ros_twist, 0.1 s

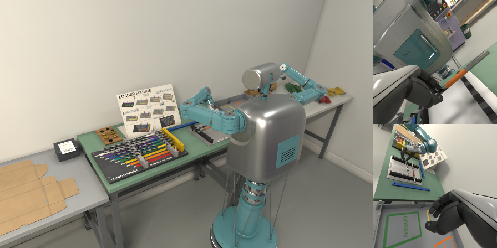R 399 -419 227, 1 0 -100, 71 71 1, 19, tips 15 30 125, 24 63 125, 7 64 126. L 393 42 88, -10 -1 -99, 98 15 -10, 6, tips 15 -37 124, 24 -57 126, 7 -58 125. Base. Camera -728 1110 970, 69 -52 -50, -57 -82 5

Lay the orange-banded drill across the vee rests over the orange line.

right_twist: {linear: {x: 0.000, y: 0.000, z: 0.000}, angular: {x: 0.00, y: 0.00, z: 0.00}}
right_gripper: {position: 0.019}
right_thumb: {thumb_x: 0.000, thumb_y: 0.000, thumb_z: 0.000}
right_index: {index_x: 0.000, index_y: 0.000, index_z: 0.000}
right_middle: {middle_x: 0.000, middle_y: 0.000, middle_z: 0.000}
left_twist: {linear: {x: -0.002, y: 0.113, z: 0.099}, angular: {x: -0.02, y: 0.07, z: 0.78}}
left_gripper: {position: 0.000}
left_thumb: {thumb_x: 0.000, thumb_y: 0.000, thumb_z: 0.000}
left_index: {index_x: 0.000, index_y: 0.000, index_z: 0.000}
left_middle: {middle_x: 0.000, middle_y: 0.000, middle_z: 0.000}
cmd_vel: {linear: {x: 0.000, y: 0.000}, angular: {z: 0.00}}
